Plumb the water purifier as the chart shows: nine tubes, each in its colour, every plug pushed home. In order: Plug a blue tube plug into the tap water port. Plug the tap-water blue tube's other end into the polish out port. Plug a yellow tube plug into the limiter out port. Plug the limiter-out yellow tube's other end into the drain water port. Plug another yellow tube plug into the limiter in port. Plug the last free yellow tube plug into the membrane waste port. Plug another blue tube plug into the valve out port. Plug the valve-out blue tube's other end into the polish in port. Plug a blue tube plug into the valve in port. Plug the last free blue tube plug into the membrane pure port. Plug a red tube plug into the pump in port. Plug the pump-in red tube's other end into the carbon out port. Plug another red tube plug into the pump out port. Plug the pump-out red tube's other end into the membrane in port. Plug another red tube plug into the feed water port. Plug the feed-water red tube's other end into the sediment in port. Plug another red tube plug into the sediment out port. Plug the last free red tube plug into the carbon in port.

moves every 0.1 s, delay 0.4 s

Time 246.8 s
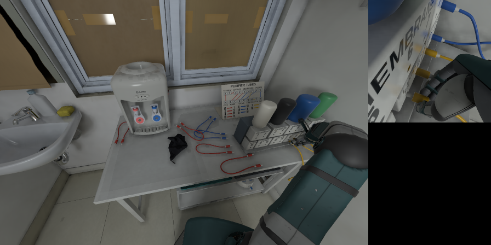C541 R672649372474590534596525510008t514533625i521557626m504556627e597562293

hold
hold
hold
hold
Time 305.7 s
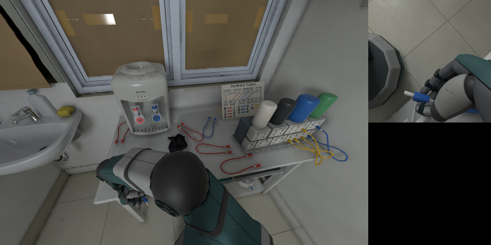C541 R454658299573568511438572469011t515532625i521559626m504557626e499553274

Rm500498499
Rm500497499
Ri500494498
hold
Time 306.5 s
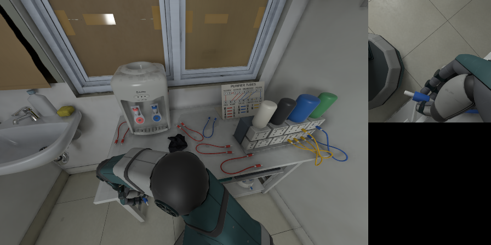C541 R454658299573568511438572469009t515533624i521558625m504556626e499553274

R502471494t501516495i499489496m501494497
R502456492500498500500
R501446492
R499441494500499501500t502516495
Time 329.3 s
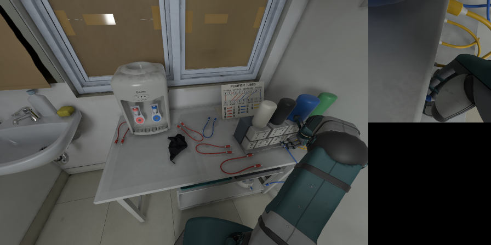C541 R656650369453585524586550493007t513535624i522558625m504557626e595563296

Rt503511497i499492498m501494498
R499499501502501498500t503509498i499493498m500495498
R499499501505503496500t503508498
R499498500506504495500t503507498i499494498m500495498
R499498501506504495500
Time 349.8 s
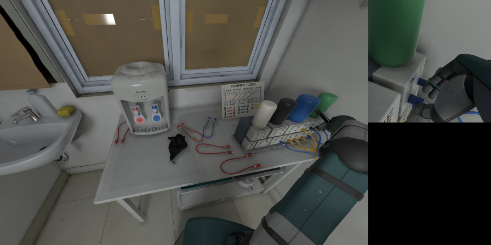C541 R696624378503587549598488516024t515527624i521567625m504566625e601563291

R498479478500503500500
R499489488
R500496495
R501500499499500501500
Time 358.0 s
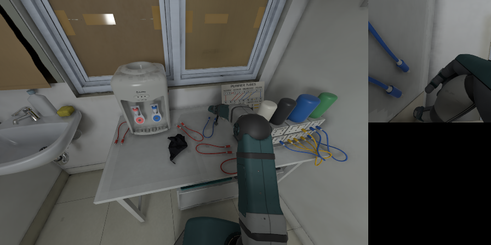C541 R564643441554571546435500576017t515524624i515569625m506543575e552565317

R500523497
R500522497
R500518498
R500514499
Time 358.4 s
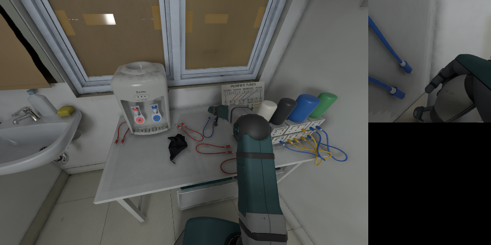C541 R564646440554571546435500576017t515524624i515569625m506543575e552565318

R500510500
R500505500
hold
Rt502500500
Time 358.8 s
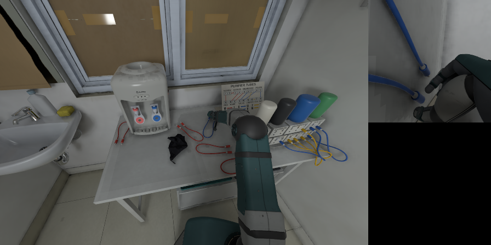C541 R564655439554571546435499576017t515524624i515569625m506543575e553568320

Rt501506500i500496500
hold
Ri500495500
Rt502505500i501495500
Rt502505500i501494500
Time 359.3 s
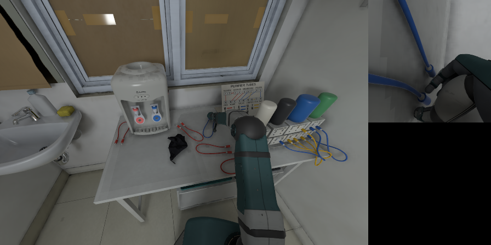C541 R564657439554570546435499576017t514524624i515569625m506543575e553569321

Rt501505500i501493500
Rt501505500i501493500
Rt501503500i501492499
Rt501506498i501490497m500500499
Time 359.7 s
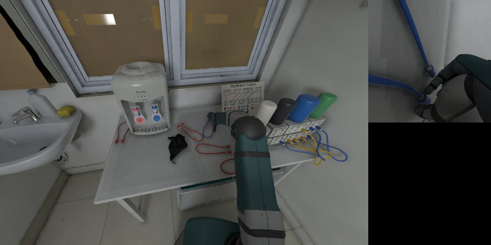C541 R564657439554570546435499576010t514530624i515566626m506543575e553569321

Rt503518493i504480492m500500497
Rt504528487i506471486
Rt504529487i506471486m500500497
Ri506470486m500500497
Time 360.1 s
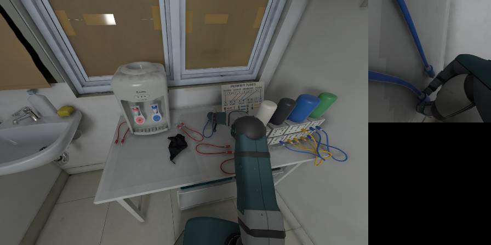C541 R563657439554570547435499576005t514533625i515563627m506543575e553569321

Rm500500497
Rm500500497
Rm500500497
hold
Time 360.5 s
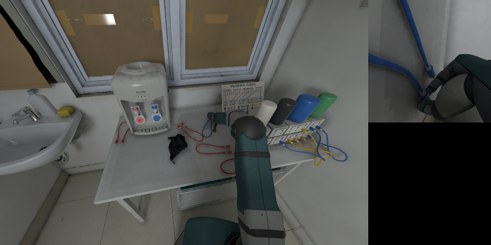C541 R563657439554570547435499576000t515537623i515560625m506543572e553569321

Rm500500497
R501497499
R501485499m500500497
R500468500t502524489i505473487
R500455500t501517494i503480492m500501498
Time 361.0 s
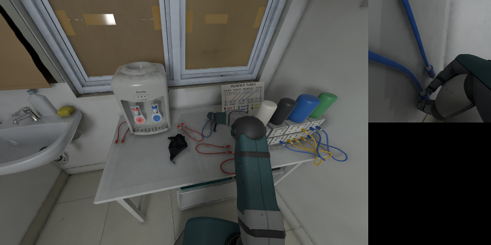C541 R563657439554570547435499576000t515537624i515560625m506544567e553569321

R500449499t500511496i502486495m500501498
R500447498
R500447497t501512496
R500448496501500500500
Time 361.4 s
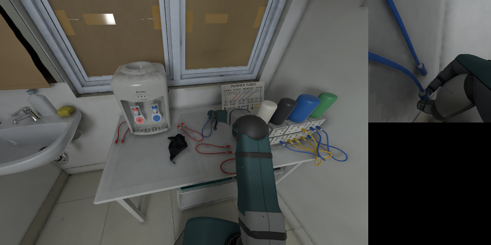C541 R564650439554571546435499576000t515537624i516560625m506544564e552566318

R500448495501501501500
R499448493501501501500
R498448491502501501500
R498448490502501502500
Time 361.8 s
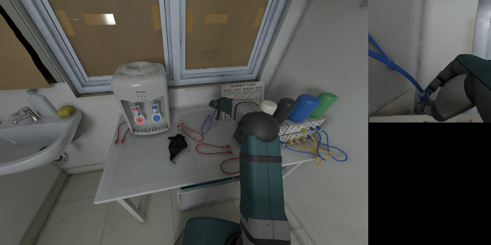C541 R563628438554571546435499576002t515536624i516560625m506545562e552558311

R498449490502501502500
R498450489502501502500
R498449489502501502500
R498449489502501502500
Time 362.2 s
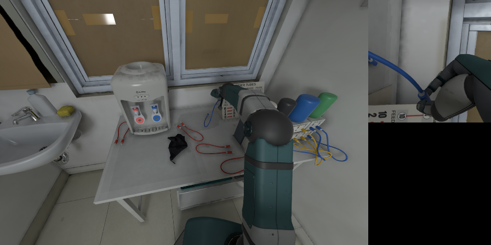C541 R563605435553570548436497577002t515535624i516560625m506545562e552550303

R498449489502501502500
R498449489502501502500
R498449489502501502500
R498449489502501502500
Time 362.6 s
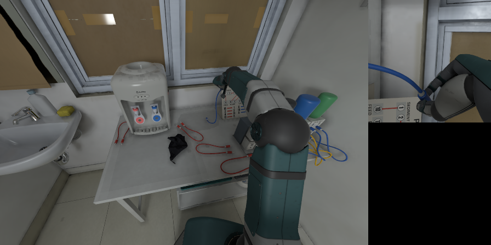C541 R562586431552570549437493577002t515535624i516560625m506545562e551545296

R498454490502501502500
R499464492t501508497i501492497
R500477495501501501500t502511496i502489496
R500490498t500498502i499503502m500499512
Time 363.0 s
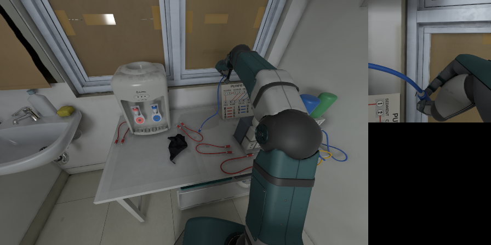C541 R560561426550570551439488578002t515535624i516560625m506545562e551543292

R500498500500500500500i500502502
Rt500500502i500501502
Rt500503501i500498501
Rt500503500i500496500
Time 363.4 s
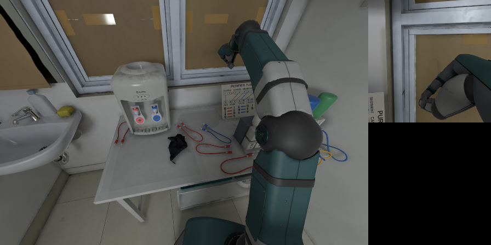C541 R560545422549570551440485578000t515542622i517552623m506545562e551543292

Rt501511496i502488496m500500499
R499509499499502504500t502518493i503481492m500500497
R498522498498505510500t501511496i502489496
R497538497498509516500t501508497i500492497
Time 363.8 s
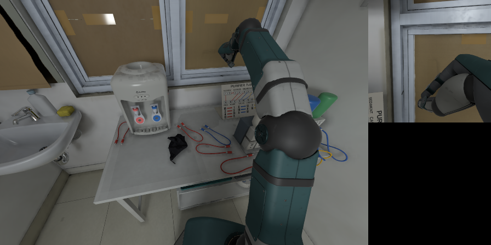C541 R559545422549570551440485578000t515541625i516554626m506544574e551543292

R497550495497512521500t500502498i498497498m500500501
R496555494496514523500t500493500i499506500m500500503
R496557495496515524500t500496500i499505500
R496558495496515524500t500492500i499509500
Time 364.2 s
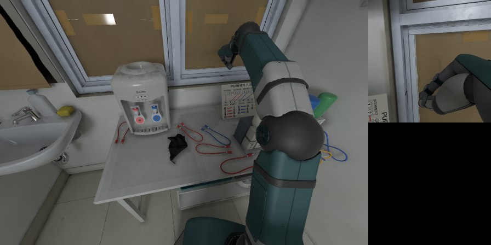C541 R559549422546574549444482581000t515543624i520551626m506544571e551542291

R496559494496516523500t500496500i499504500
R496558494497516523500t500494500i499505500
R496558494497516522500i499503500
R497558494496516522500t500496500i499504500
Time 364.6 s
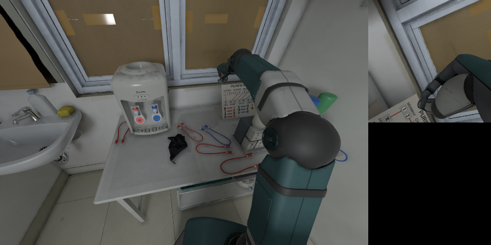C541 R557573419528588537469471591000t515538624i517555625m506544574e551540286

R497559494496517522500t500497500i499503500
R496559493497518522500i499503500
R496559493497518522500t500497500i499504500
R497559493496518521500i500503500
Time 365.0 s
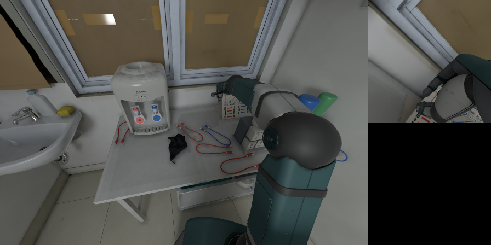C541 R554598416504596529502471596006t515532624i516561625m506544574e551540287

R497560493496518520500t500497500i500503500
R497551494497516518500
R497540495498512514500
R499524496499507508500
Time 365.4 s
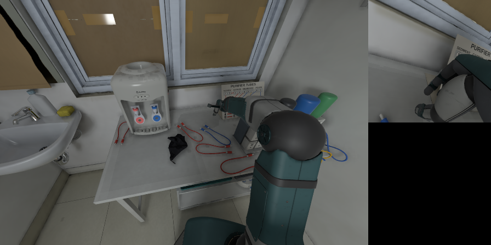C541 R551624414479594527535482592011t515529624i515565625m506544574e551543292

R500509499
R501501500
R501500500500500500500
R500500500
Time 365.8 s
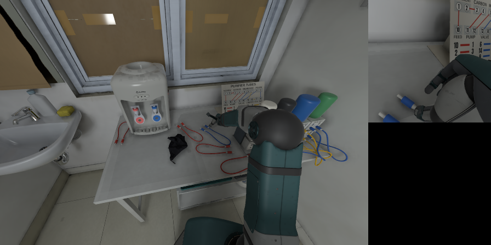C541 R549645411461587529558498582015t515526624i515568625m506544574e552548300

R497502505
R493506512500499500500
R491513517500498500500
R490518517500498500500
R493518512
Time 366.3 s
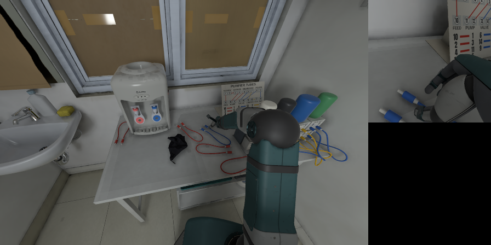C541 R549648411460586530560500580015t515526624i515568625m506544574e552549301

R497515504
R500509500500500500500
Rt500501500i500498500
R500504500t500503501i500495500
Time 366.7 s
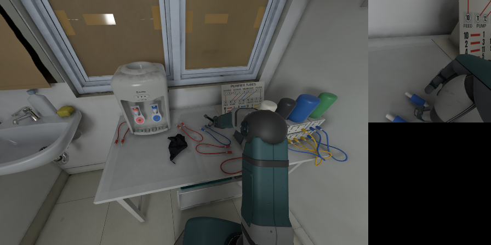C541 R546653417459586529558500582015t515526624i515568625m506544574e551554307

hold
Rt500504500i500495500
Rt499505500i500495500
Rt499505500i500495500
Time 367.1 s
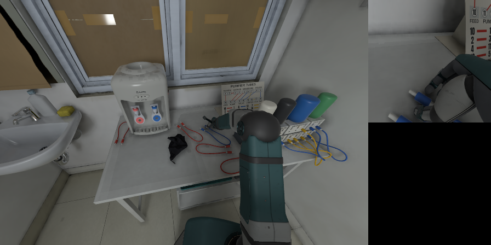C541 R545656418459586529558500582015t515526624i515568625m506544574e551557310

Rt499505500i501494500
Rt499506500i501494500
Rt498503499i500497499
Rt500514495i502487495m500500498
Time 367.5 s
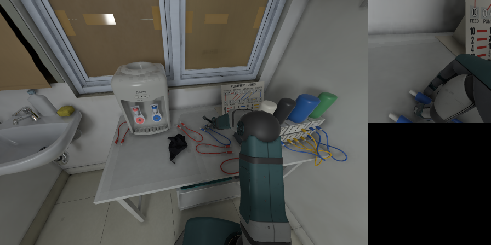C541 R545656419459586529558500582009t516529625i516562626m506544574e551557310

Rt501525490i504476489m500500497
Rt502532486i506471485m500500497
Rt502530486m500500497
Rt502530486m500500497
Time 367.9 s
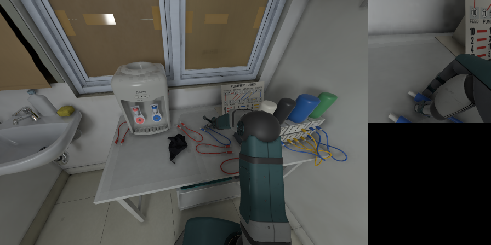C541 R545656419459586529558500582004t517532625i516559626m506544574e551557310

Rm500500497
Rm500500497
hold
Rm500500497
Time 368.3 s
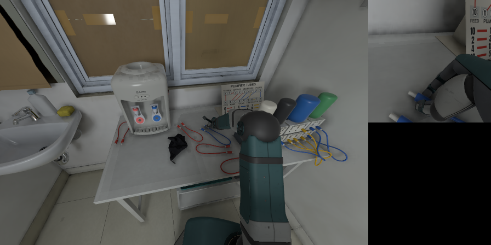C541 R545656418459586529558500582002t517534624i516557625m506544571e551557310

R501495499
R502483497m500500497
R502466496t501525490i505475489m500500497
R502454495t500518494i503482493
R503449495t500513496i502486495m500501498
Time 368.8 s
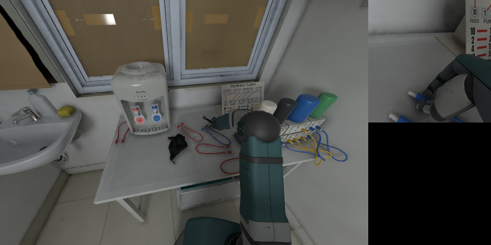C541 R545656419459586529558500582001t517534624i516557625m507544567e551557310

R503448494
R502448494500500500500t502514495
R502448495501500500500t502515495
R503449495502500500500
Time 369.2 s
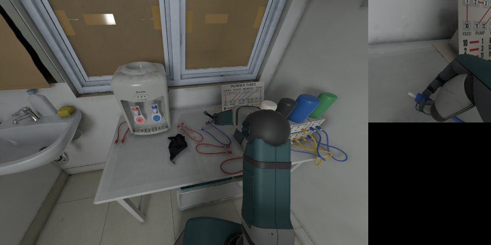C541 R545644417459586529558500582002t516534624i516557625m507544563e551551303

R503448495502500499500
R502448495503500499500
R502449495503500499500
R502449495503500499500
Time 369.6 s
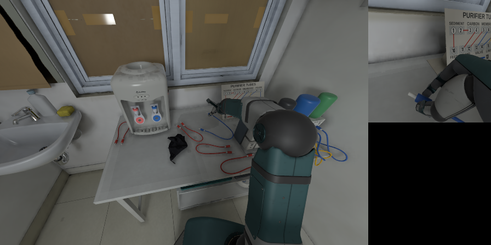C541 R547621414459586530558499581003t515534624i516557625m507545562e551543292

R503449495504499499500
R503449495504499498500
R502448495504499499500
R502448495504500499500
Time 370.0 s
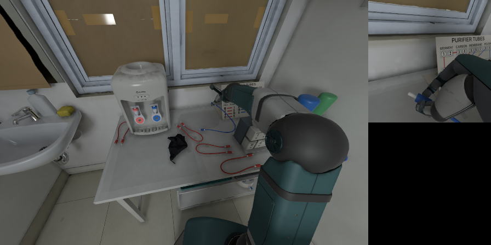C541 R548599412460585534558495581003t515534624i516557625m507545562e551539283

R503448495504500499500
R503449495504500499500
R502449495504499498500
R502456495504499498500
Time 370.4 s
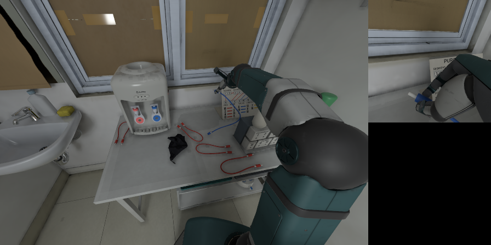C541 R549577410462584538557489581003t515534624i516557625m507545562e551536277

R502466497503500499500t503515495i502487495m500500501
R501479499i502486495
Ri502487495
R500499500
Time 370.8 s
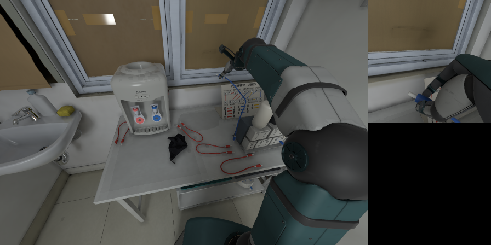C541 R550554408463582543557483581003t515534624i516557625m507545562e551536274

hold
hold
hold
hold
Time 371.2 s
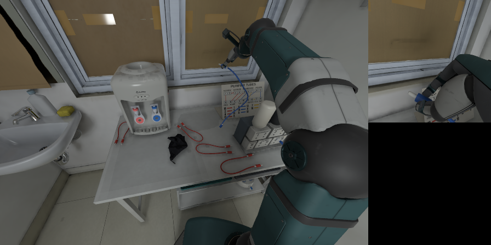C541 R551544407464582545557480580003t516534624i516557625m507545563e551536275

hold
hold
hold
hold
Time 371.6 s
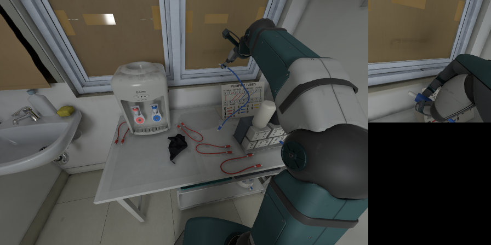C541 R551544407464582545557480580003t516534624i516557625m507545563e551536274

hold
hold
hold
R489498493500496497500
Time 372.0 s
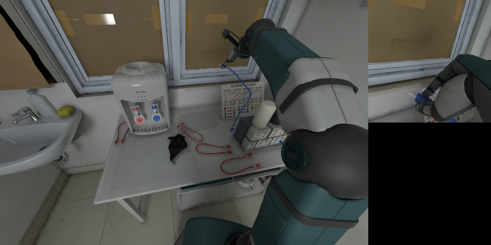C541 R551544407464582545557480580003t516534624i516558625m507545563e551536274

R476496485499492494500
R464493477499488492500
R456493472498485490500
R451493470498483489500t503516495i502485495
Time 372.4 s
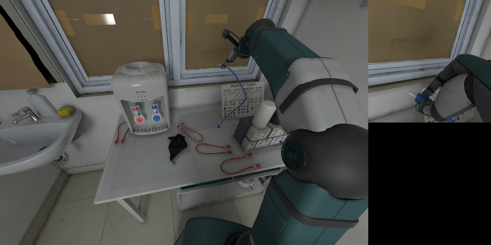C541 R551544407464582545557480580003t516534624i516558625m507545563e551536274

R449493469499482489500t503519493i503482493
R449492470499481489500t504522492i504479491
R448492469499481489500t504525490i505476489
R447493470500480489500t504527488i505474487
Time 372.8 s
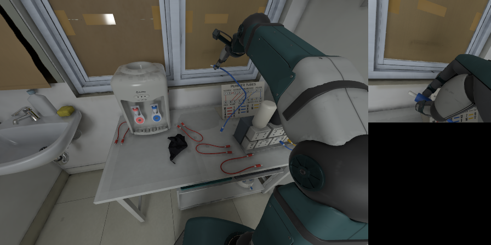C541 R537542398467586538540476588003t516534624i516558625m507545563e549534267

R447495470501479489500t504530486i506472485
R445498472501478488500
R444501474501478488500
R442504476501477488500t503529487
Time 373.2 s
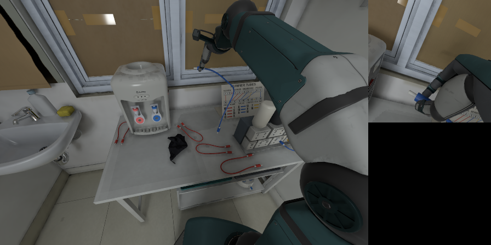C541 R517540385473592529510473596002t517534624i516557625m507545563e547533261

R441506477502477488500
R441509479502477488500
R441511480503477487500
R440512481504476488500
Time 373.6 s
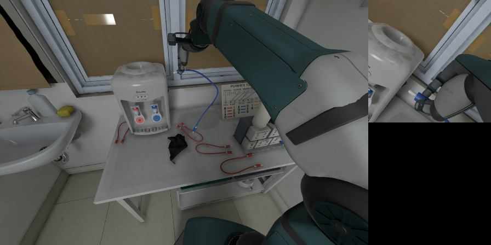C541 R495539373482595524475472593002t518535624i516557625m507545563e545533259

R441513481504477488500
R442516480504477487500
R445520481503477487500
R450528482502478486500
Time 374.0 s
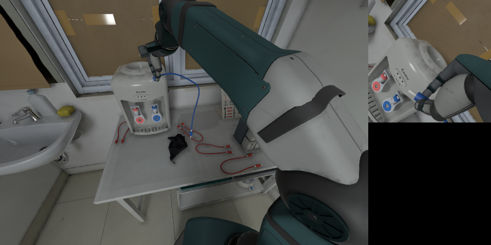C541 R472542365493597523441477577002t519535624i516557625m507545563e540534264

R456536484501479484500
R465544487499480483500t501527489i505474488
R473550488497481482500t500524490i504477489
R480554489496483482500t499516495i503484494m500500499
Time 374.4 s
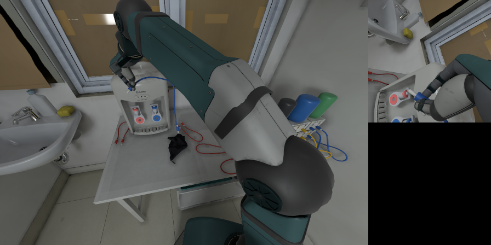C541 R449549358503596528415488551002t519535624i516557625m507545563e529537272

R485555489495484482500t499513496i501486495
R490556487493484482500i501486495
R493556485492485482500t502516494i502485494
R497555483491486482500
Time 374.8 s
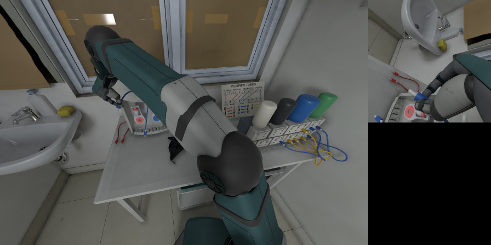C541 R435567353518594530403512523002t518535624i517557625m507545563e517544278

R501554481490488483500t502515495i502487495
R504553478490489484500
R506551476490491485500m500500501
R507550474491493486500
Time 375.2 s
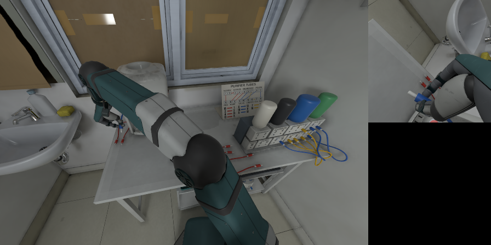C541 R431591347536589528408538498003t516534624i516557625m507545562e507551283

R509549471492494488500t502518494i503484493
R511546468493495489500t503520493i504481492
R513543466494496490500t504523491i504478490
R515541464495497492500t504526489i503475488
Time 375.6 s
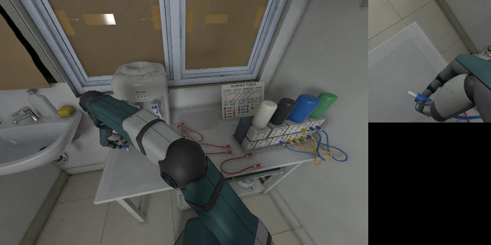C541 R433614338553582522421557476003t516534624i516557625m507545562e500558285

R518537462497497494500t505528488i501472486
R519532462498497495500t507529487i504471485
R519528464499498496500
R518524470499498497500
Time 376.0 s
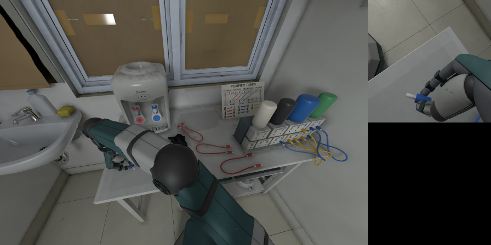C541 R438634324564574518434566463002t515535624i520557625m507545563e496559283

R517520477
R514515485500499499500
R511509491500499500500t504527489i505475488
R506504496t504524490i505478490
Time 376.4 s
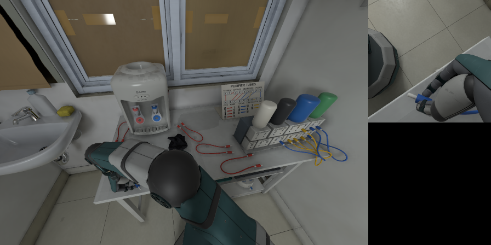C541 R445649307569569519442570458002t516535624i516557625m507545563e497556277

Rt503517494i503485494m500500499
Rt502514496i502487496
hold
Ri502487495
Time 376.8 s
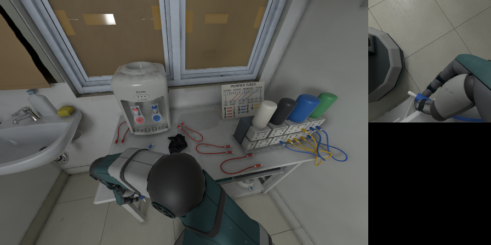C541 R451656300570568520444570457002t517535624i516557625m507545563e498553274

hold
hold
hold
hold
